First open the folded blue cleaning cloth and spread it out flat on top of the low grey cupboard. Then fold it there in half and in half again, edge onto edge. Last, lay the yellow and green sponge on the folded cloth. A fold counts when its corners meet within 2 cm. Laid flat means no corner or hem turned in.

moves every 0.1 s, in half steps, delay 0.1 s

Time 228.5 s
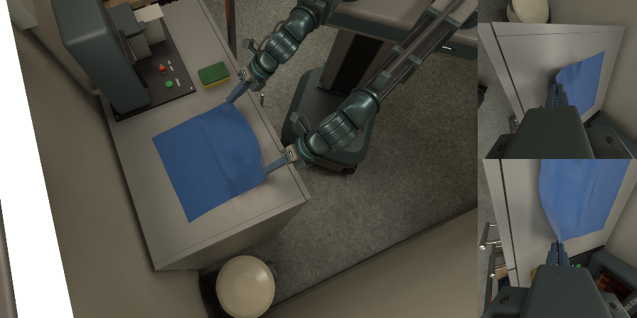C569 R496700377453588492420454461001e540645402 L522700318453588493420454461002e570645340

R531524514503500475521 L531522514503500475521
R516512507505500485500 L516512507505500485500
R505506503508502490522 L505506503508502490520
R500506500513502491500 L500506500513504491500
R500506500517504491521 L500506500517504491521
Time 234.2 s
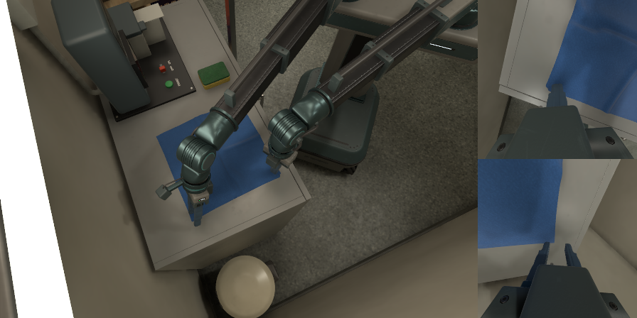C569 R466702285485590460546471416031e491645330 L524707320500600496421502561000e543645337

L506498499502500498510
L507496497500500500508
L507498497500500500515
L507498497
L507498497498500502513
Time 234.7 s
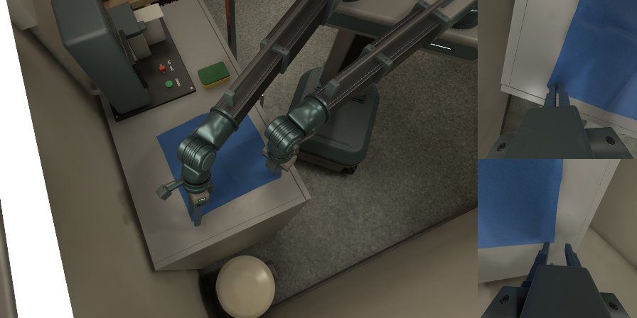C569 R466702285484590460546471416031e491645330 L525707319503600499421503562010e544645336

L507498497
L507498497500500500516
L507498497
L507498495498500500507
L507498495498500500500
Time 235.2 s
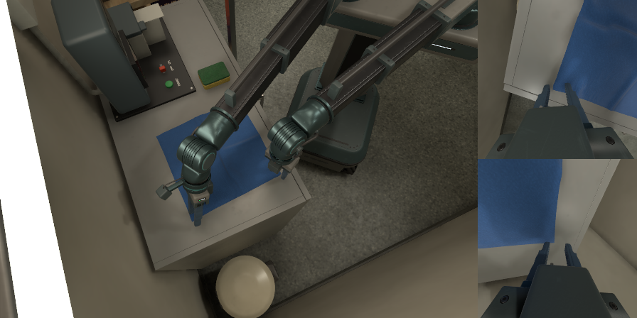C569 R466702285484590460546471416031e491645330 L527707318502600499421502562037e545645335

L506498497
L506498497
L506498497498500500500
L504498499493500507500
L502496500487502517500
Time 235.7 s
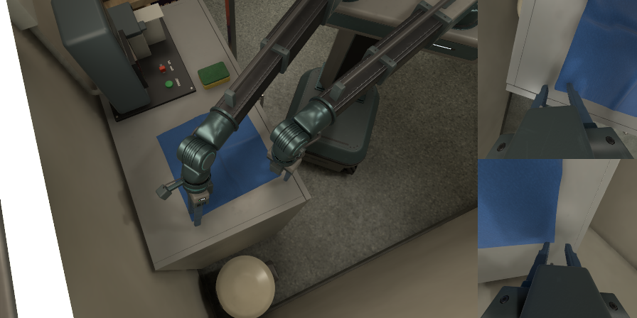C569 R466702285484590460546471416031e491645330 L527707317501600499421502562038e547645335

L502490500481502526500
L502482500476506535500
L502478500476518533500
L502476498478530525496
L500480492483540516500
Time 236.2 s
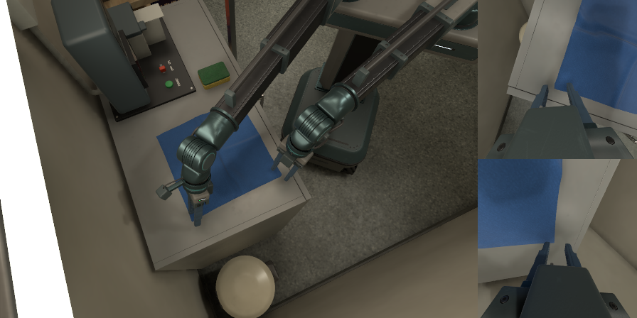C569 R466702285484590460546471416031e491645330 L527704317472594481431494572038e564645345

L500484492486544511494
L499486494487540507500
L501490496491530504500
L502492500494516503500
hold
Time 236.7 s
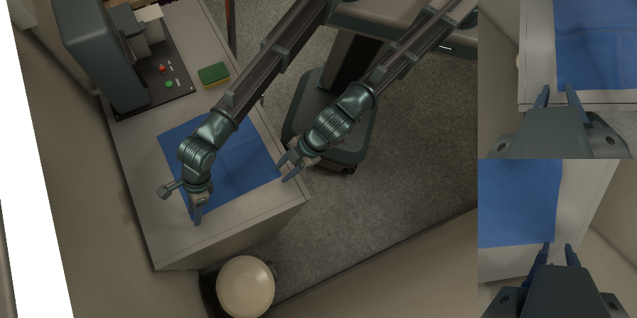C569 R466702285484590460546471416031e491645330 L527702315461590483457499590032e570645343

hold
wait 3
L502498500
R502498502 L502500500
hold
hold
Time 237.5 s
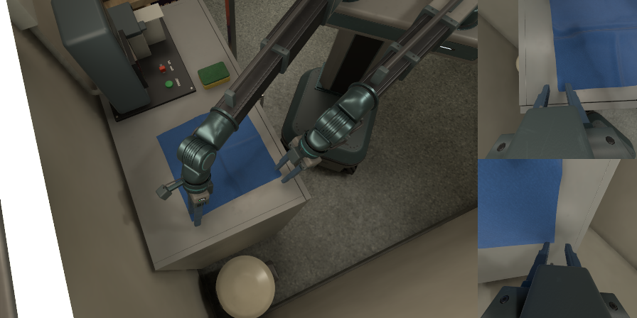C569 R466702285484590460546471416031e491645330 L527702315461590483457499590032e570645343

hold
R500500502507502503500 L500500502506500497500
R502506502516502507500 L500506502511502492500
R504510499524504510500 L500510502514502487500
R504512499532504508500 L500512502515500483500
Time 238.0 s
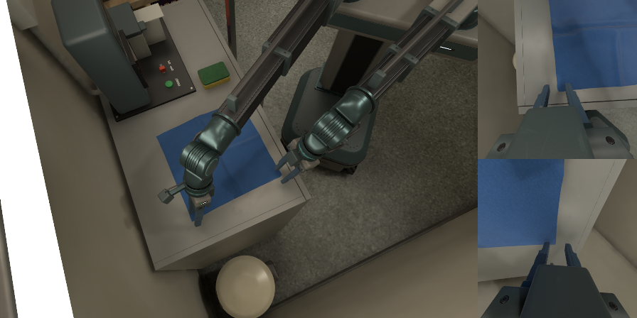C569 R467704285479594473546485412031e493645324 L527704315467594490457494590032e567645339

R502512502535504501500 L500512502514500479500
R502510502534502496500 L500512502514502475500
R502506502529502490500 L500508502510502478500
R500502502520502488500 L502504502505500483500
L502500502502500489500
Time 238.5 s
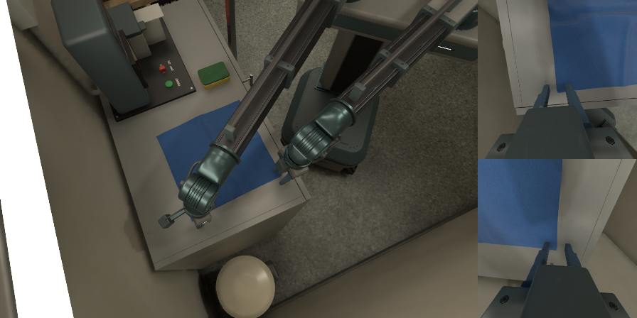C569 R466707285484599497544505410031e490645308 L527707315485599499457494590032e555645333

hold
hold
L502496502
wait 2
R502496500
L502498502
R502498502
hold
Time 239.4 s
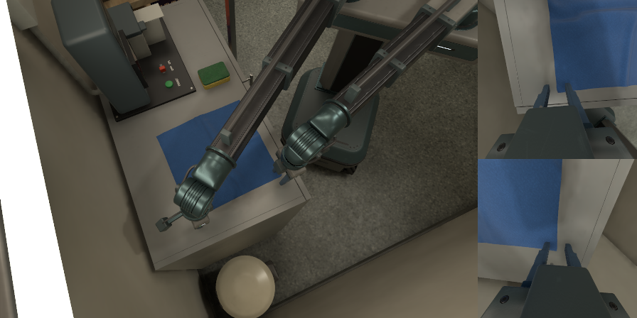C569 R467707285485599498544505410031e490645307 L527707315487599499457495590032e554645333

hold
hold
R500498502500500500497 L500498502502500500497
R499498504500500500490 L499498504502500500490
R497498505 L497498507
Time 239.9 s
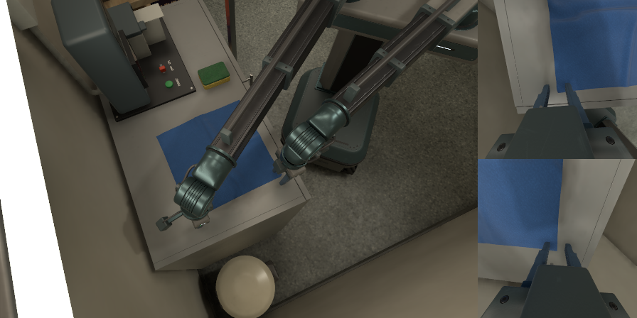C569 R466707286485599498544505410031e489645308 L527708315488599498457496590032e553645333

R497498507500500500483 L498496511503500504482
R498498509 L495496515503500504500
R498496509500500500494 L496496511500500502494
R498496509 L494496511
R498498509500500500495 L496498509500500500495
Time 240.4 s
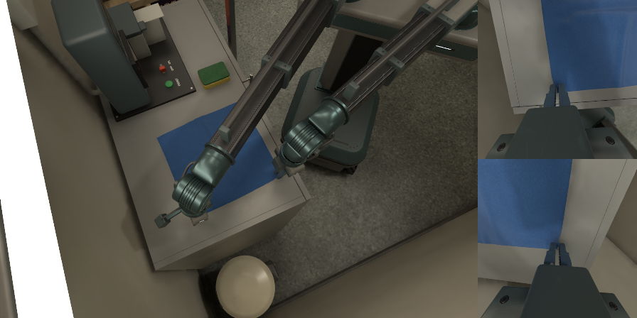C569 R466707287485599498544505410006e489645309 L526707317487599499457495590005e553645335

R497498507 L496498509
R497498505 L498498509
R499498504
R501496504500500502500 L499498504500500502500
R501496504499500506500 L499496504499500506500
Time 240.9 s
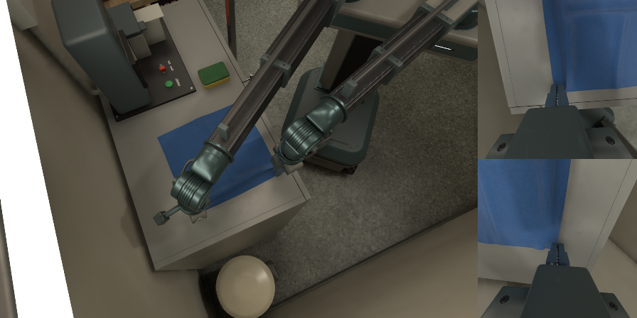C569 R465707289485599498544505410001e488645310 L525707318487599499456495590002e553645336

R500494502496500509500 L501494504496500511500
R500490502489498514500 L501490504489498516500
R499484504485498519500 L499484506484498521500
R500476508482500524500 L500476510483500526500
R500472508483500526500 L500472510483500528500
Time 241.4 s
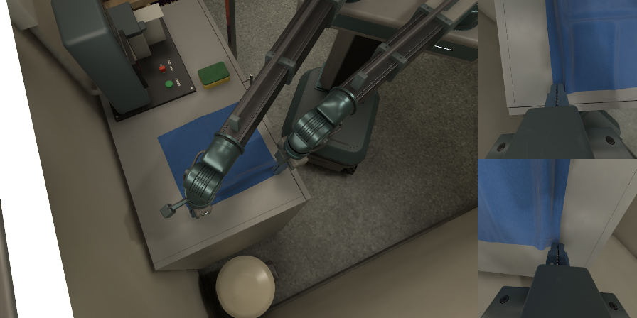C569 R464704290468594487543502410001e496645318 L525704320469594487457498590002e562645343

R498470509485498525500 L498472509485498527500
R498474509488500523500 L497474507488498523500
R499482506494500513500 L499482504492500514500
hold
hold
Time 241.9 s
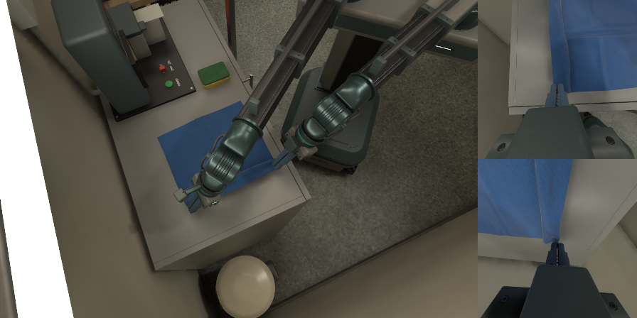C569 R464701291457588480544502410001e504645325 L524701321457588480456498590002e570645350

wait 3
L502496502
R501494504498500502500 L501494504500500502500
R496484513491500508500 L496486513496500509500
R491474526482498514500 L489474527491500518500
R484460544473496517500 L482460542487500527500
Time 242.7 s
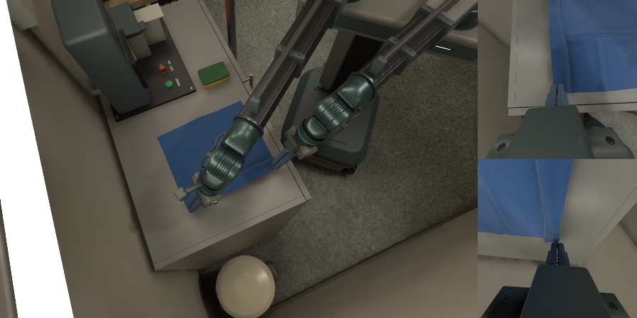C569 R463699293453585477544500410001e506645331 L523699323453585479456498590002e573645354

R476448557465494521500 L476450554486500531500
R472444566465494521500 L469446563486500533500
R469444571471496520500 L466446568486502531500
R464452576477498519500 L463452574488502525500
R461460583485500515500 L463462581492500520500
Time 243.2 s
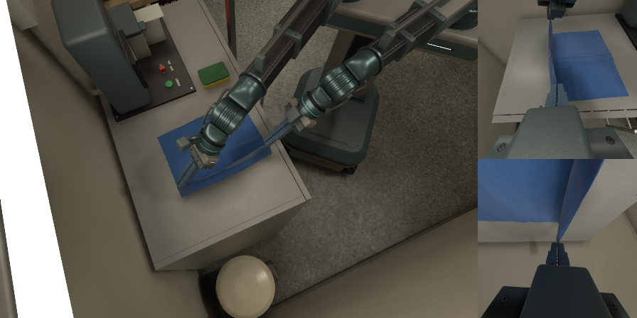C569 R455687310441566453550483415001e507645361 L515687339431566470458498591001e579645375

R459480585 L461480585496500509500
R459500585502500500500 L461500585502502498500
R461520581511502492500 L462520579508502490500
R465534574520506488500 L465532574515504485500
R471544563530508486500 L471542563524508479500
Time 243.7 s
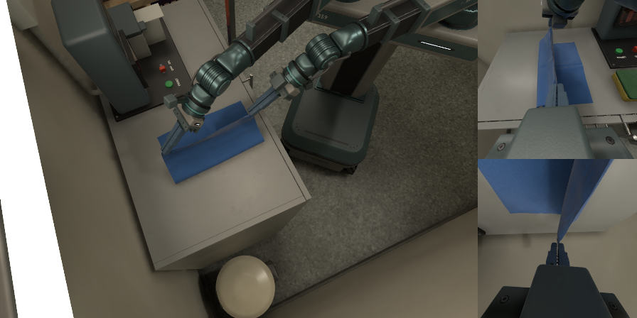C569 R443688334441568456548486414001e498645378 L503688363432568473459495591001e569645390

R475546552535508483500 L477546551530508476500
R481540540531506484500 L483538540526508477500
R489528529524506485500 L490528531519506482500
R497512517513504491500 L497512515510504490500
L501502506
